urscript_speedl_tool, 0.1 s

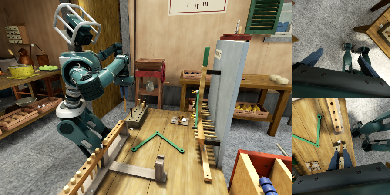R -131 325 843, 0 100 0, -97 0 26, 14. L -246 277 1380, 0 100 0, 23 0 -97, 110. Base. Camera 571, 0 37 93, 100 1 0

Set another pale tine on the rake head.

speedl(in_tool([0.241, -0.009, -0.008, 0.00, 0.00, 0.00]), a=5) # right
rq_move(255) # right
speedl(in_tool([0.000, 0.000, 0.000, 0.00, 0.00, 0.00]), a=5) # left
rq_move(0) # left
set_base([0.000, 0.000, 0.00])
